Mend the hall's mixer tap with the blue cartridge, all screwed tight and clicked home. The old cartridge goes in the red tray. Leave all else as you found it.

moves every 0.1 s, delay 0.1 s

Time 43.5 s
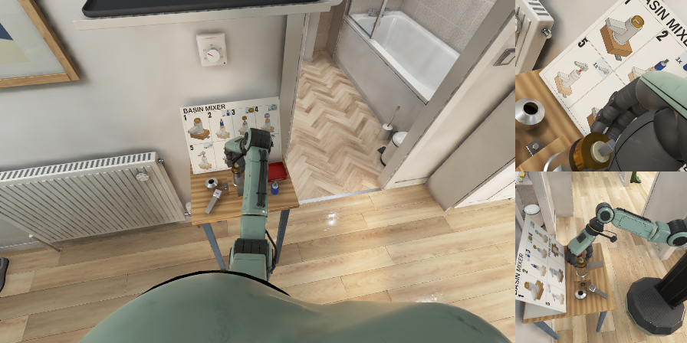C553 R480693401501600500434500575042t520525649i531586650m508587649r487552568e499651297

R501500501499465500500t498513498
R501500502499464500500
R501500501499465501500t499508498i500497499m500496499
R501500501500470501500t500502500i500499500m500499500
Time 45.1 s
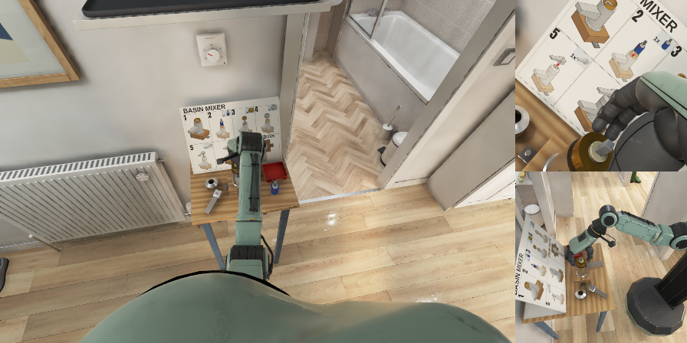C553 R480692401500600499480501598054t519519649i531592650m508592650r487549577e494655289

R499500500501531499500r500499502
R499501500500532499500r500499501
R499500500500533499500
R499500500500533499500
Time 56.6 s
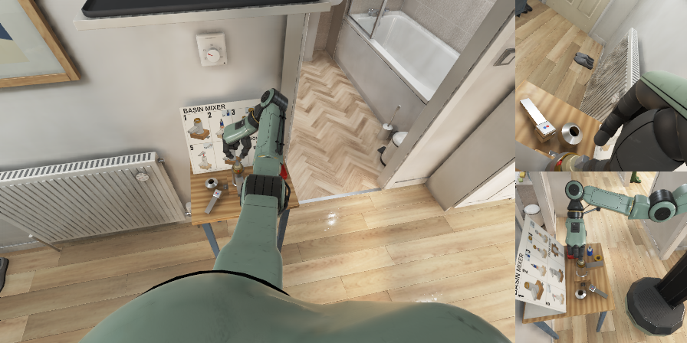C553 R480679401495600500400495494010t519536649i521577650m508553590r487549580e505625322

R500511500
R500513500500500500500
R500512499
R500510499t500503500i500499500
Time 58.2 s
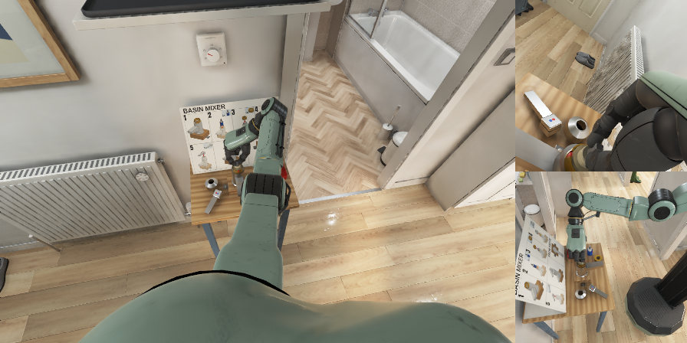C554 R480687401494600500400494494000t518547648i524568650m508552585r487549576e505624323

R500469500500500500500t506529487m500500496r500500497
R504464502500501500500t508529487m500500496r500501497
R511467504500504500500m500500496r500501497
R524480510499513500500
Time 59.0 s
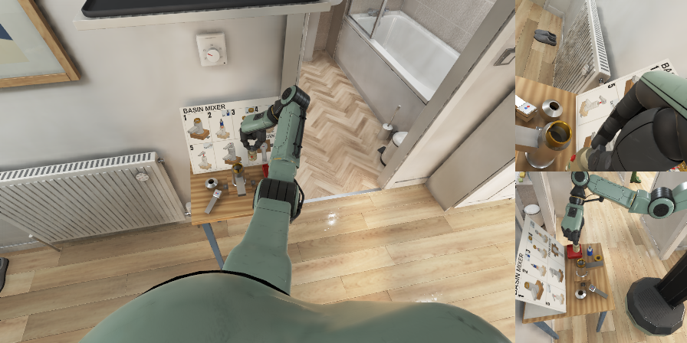C553 R500675409495600501408495538000t517547648i522569650m508553577r487551569e514628318

R542529516501536500500
R537536514501535499500
R531541512501531499500
R520539507501521499500
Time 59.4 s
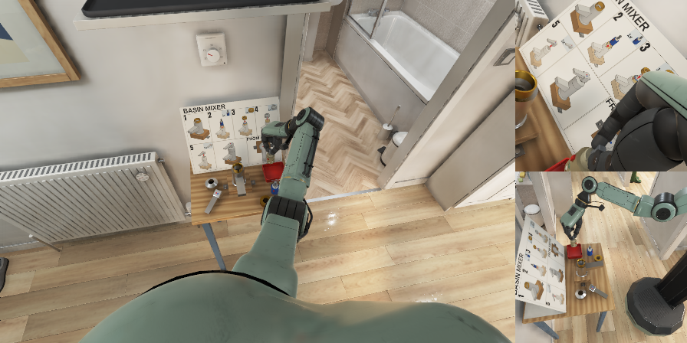C553 R517691416495600503439495579000t517547648i522569650m508554575r487552567e517636311

R509531503501510499500
R502518501502504498500
hold
Rt510529487
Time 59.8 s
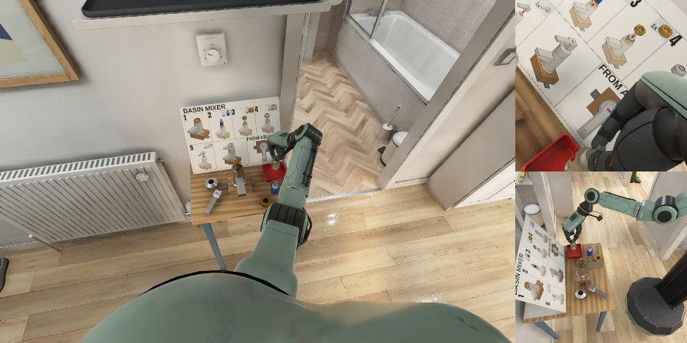C554 R520699416497600504447495584000t517547648i522569650m508554575r487552567e517638309

hold
hold
hold
R500505499
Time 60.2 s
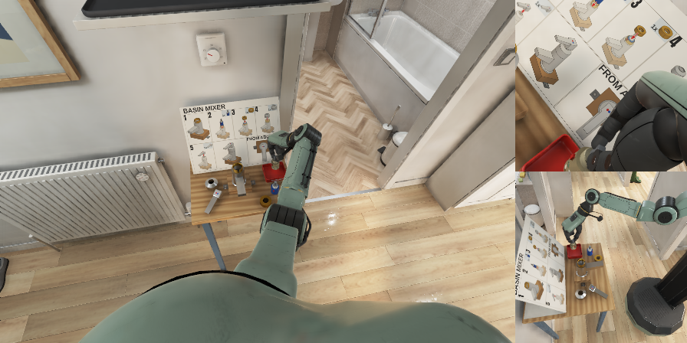C554 R519699416497600505447495584000t518547648i522569650m508554575r487552567e517638309

R500510499
R500514499
R500516500
R500515500
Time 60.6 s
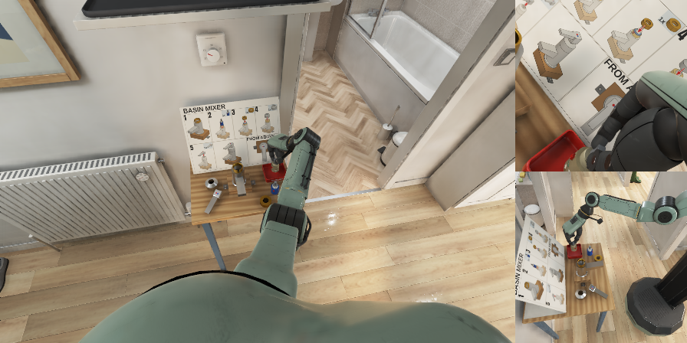C553 R519705416497600504447495584000t519547648i522569650m508554575r487552567e517638309

R500512500500500500500
R500508500
R500505500t508523491i504479491
R500503500500500500500t503508498i501493498
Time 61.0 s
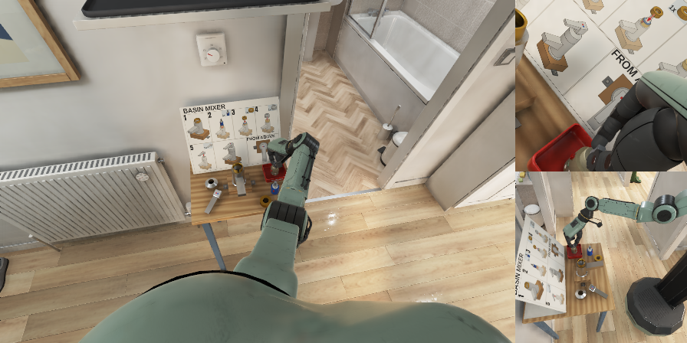C553 R520709416497600504447495584000t519547648i522569650m508554575r487552567e517636310

R500502500t499500500i499500500
Rt500499500i499501500
hold
Rt501500499i500501499
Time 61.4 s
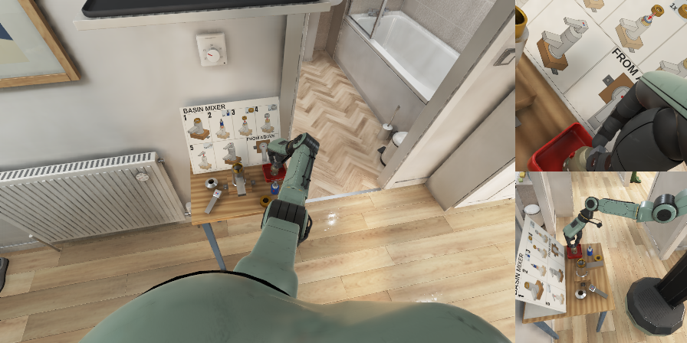C553 R520710416497600504447495584000t518544649i522571650m508554575r487552567e517636311

Rt500498499i499502499
Rt501491500i499507500m500498503r500499504
Rt501491500i499508500m500499505r500498506
R500499499t501494501i499504501m500499509r500499507
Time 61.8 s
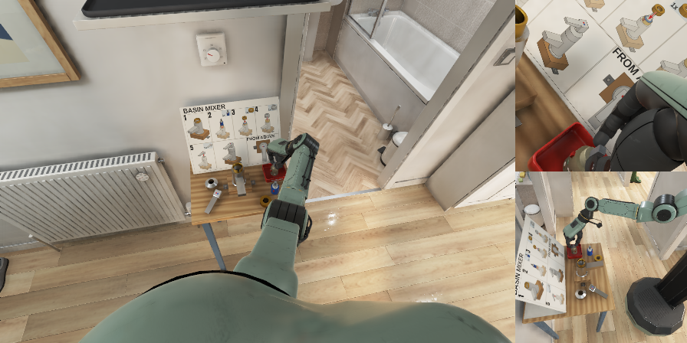C553 R520710416497600504447495584009t519537648i521577650m508553578r487550571e517636311

R500489500m500500508r500499507
R500476500500499500500i500498500r500499506
R500469493500494500500m500500503r500499504
R500469483500488500500i500499500m500500503r500499502
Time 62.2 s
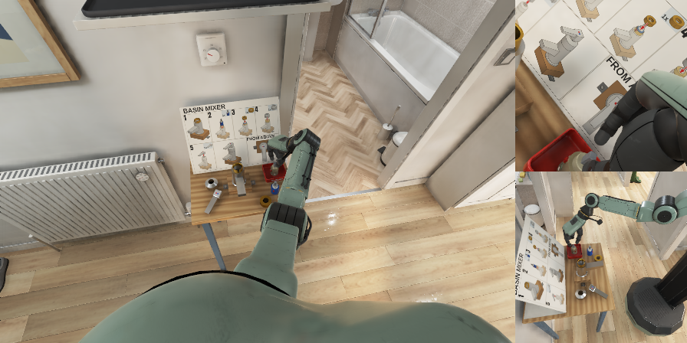C554 R520701415497600504443495582011t519535649i521577650m508552586r487549578e517638309

R500475469500481500500
R499484456499475500500m500500502r500500501
R500498455499475501500
R500511462499479501500
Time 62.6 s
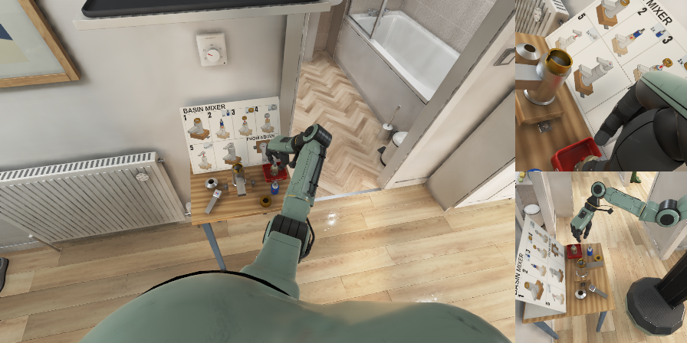C553 R519694399496600504420494560011t519535649i521577650m508552589r487548580e519644302

R499519476498486501500
R499522489498492500500
R500516496
R500506499
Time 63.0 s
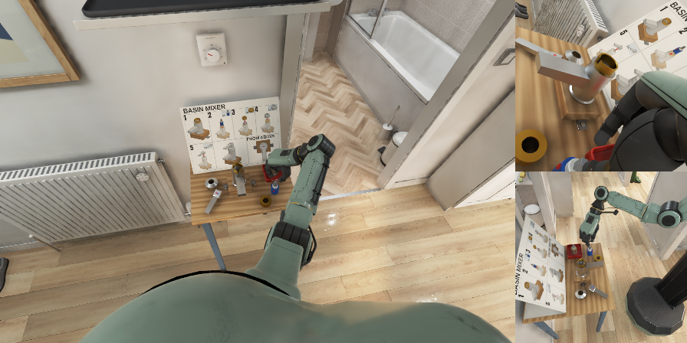C554 R519702392496600502412495548011t519535649i521577650m508552589r487548580e520645300

hold
hold
R500504500500499500500
R500509501500498501500
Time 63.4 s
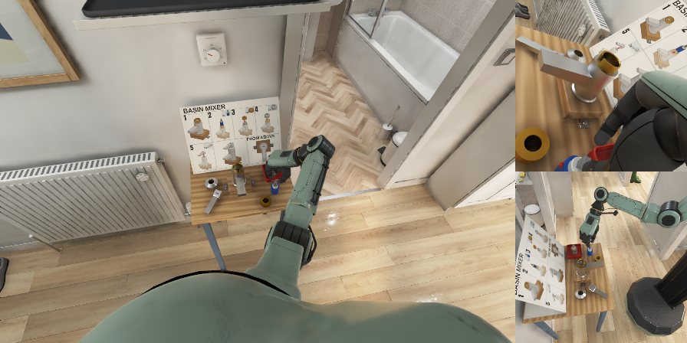C553 R519703392496600502412495547011t519535649i521577650m508552589r487548580e520644301

R500512501
R500513501501499500500
R500512500
R500509500t500503500i500498500
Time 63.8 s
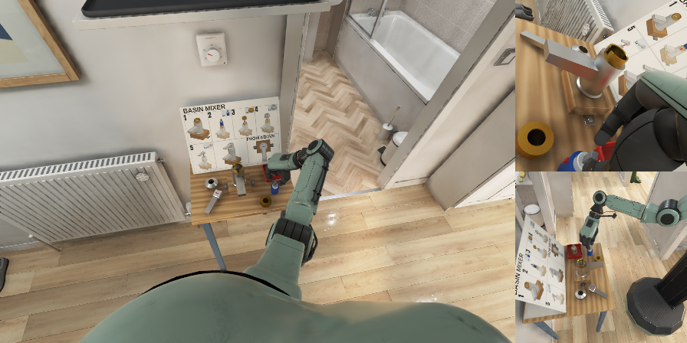C553 R519708392495600502411494546011t519535649i521577650m508552589r487548580e520643302

R500507500t500506500i501495500
R500505500t500506500i501494500
R500503500t500506500i501494500
Rt500505500i500495500
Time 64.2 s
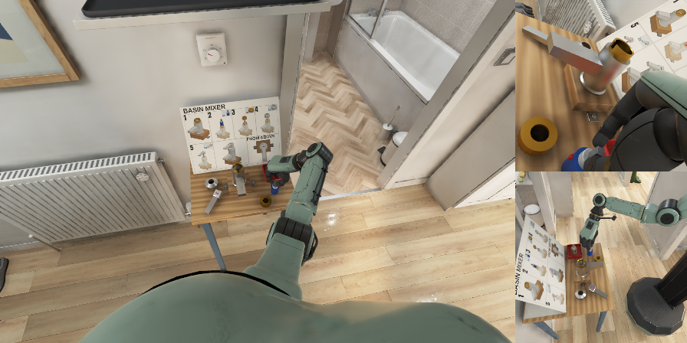C554 R519711392495600503411494546001t520542649i522571650m508552589r487548580e521643302

Rt500505500i500495500
Rt500502499i500498499
Rt501513495i502487495m500500499r500500498
Rt502524490i504477490m500500496r500500496
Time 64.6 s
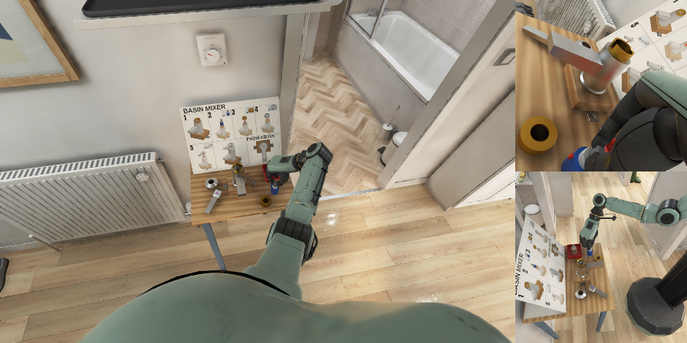C553 R519711392495600503411494546000t519543649i521569650m508552589r487548580e521643302

Rt504531487i506470486
Rm500500496r500500496
R500497499m500500496r500500497
R500484500m500500496r500500497
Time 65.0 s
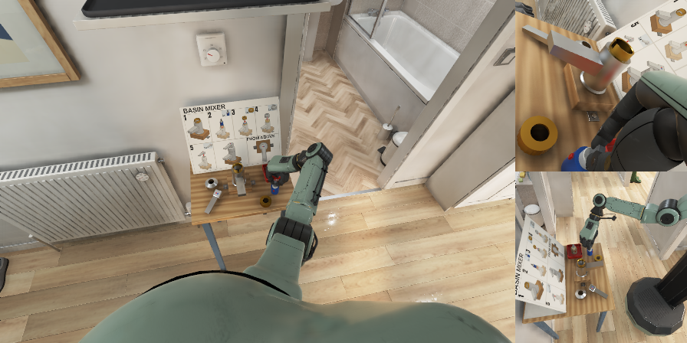C553 R519710392495600503411494546000t519545648i522568650m508552584r487549574e521643302

R498468500500498500500m500500496r500501497
R491453502500493500500
R481445505499488500500m500500496r500501497
R469446508499483500500
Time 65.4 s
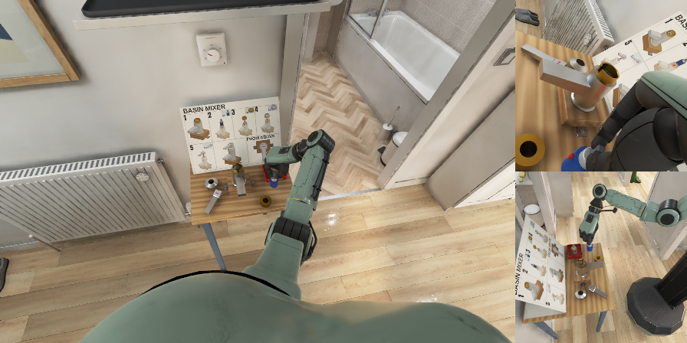C553 R517695393495600503408494539000t519545648i522568650m508552580r487550571e520643303

R460451510499480500500m500501497r500501497
R452458511499480500500
R447465512499480501500
R448477512500482501500m500501499r500501499
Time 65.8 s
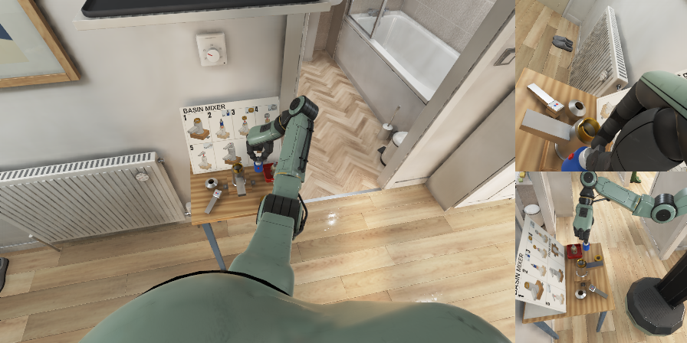C554 R495673397495600500400495508000t519545648i522568650m508553576r487551568e512631317

R453489511500487500500
R468504506499492500500
R484513503500496501500
R495511501
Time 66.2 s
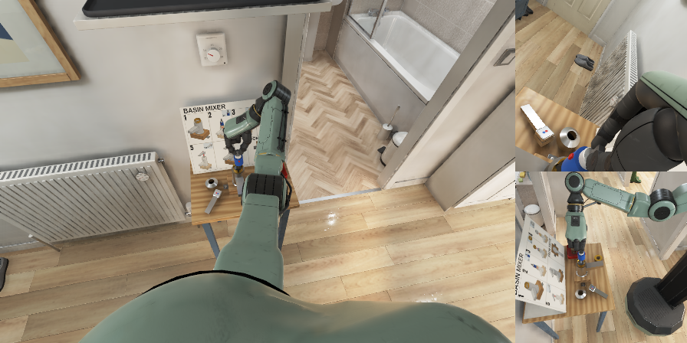C554 R481673400495600499400495493000t519545648i522568650m508554576r487551567e505624323

hold
hold
hold
R500502500501501501500
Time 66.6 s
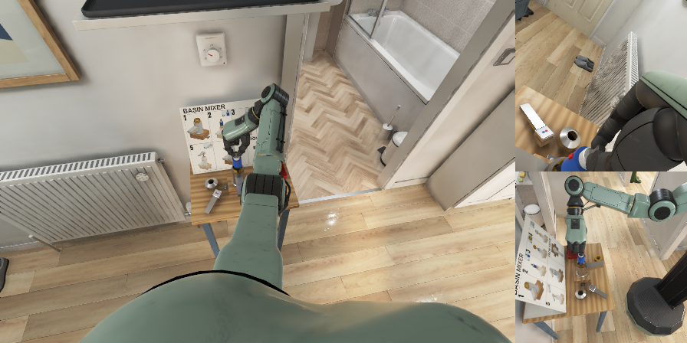C553 R480674400494600500400494493000t519545648i522568650m508554576r487551567e505625323

R501504500501502502500
R501505500500501502500
R501506500
R500507500
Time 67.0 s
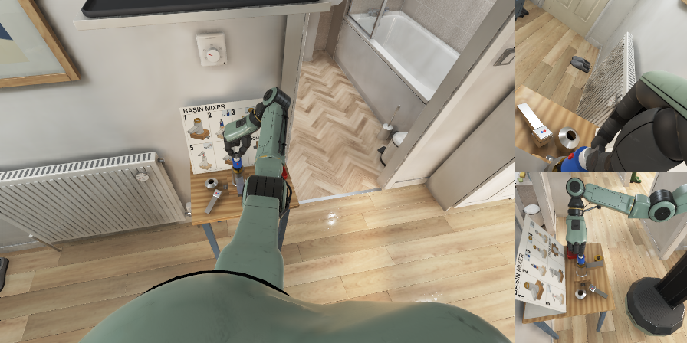C553 R481677401492600500400492495000t519545648i522568650m508554576r487551567e505625322

R500507500
R500509500
R500511500
R500511499
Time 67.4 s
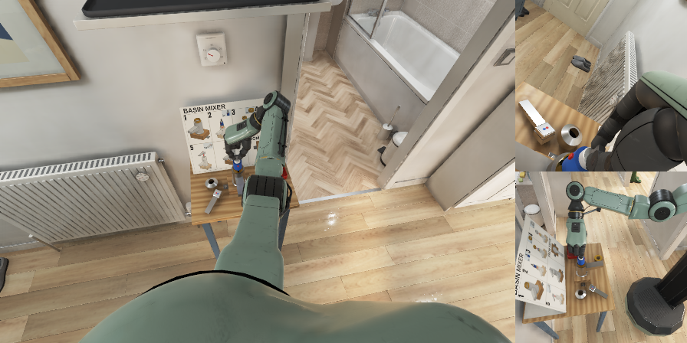C553 R481681401492600500400492495000t519545648i522568650m508554576r487551567e506625322

R500509500
R500505500
hold
hold
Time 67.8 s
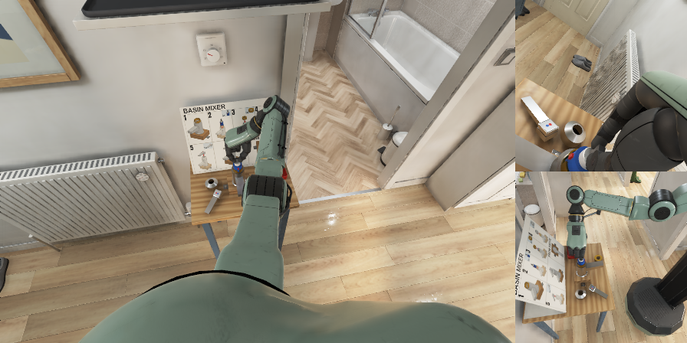C554 R481683401492600500400492495000t519545648i522568650m508554576r487551567e506625322

R500501500501501500500
R500502500
R500504499
R500506499
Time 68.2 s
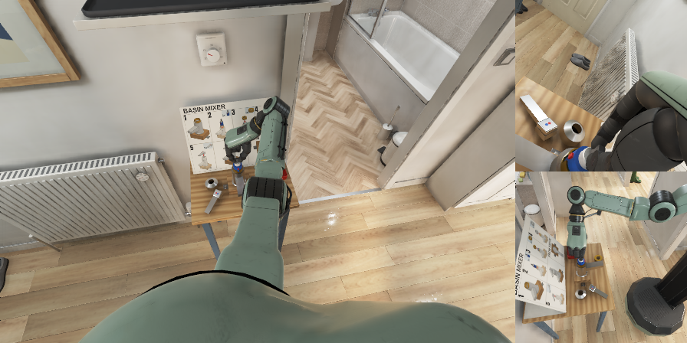C553 R481684401492600501400492496000t519545648i522568650m508554576r487551567e506626321

R500508500
R500507500t506529487
R500504500
hold
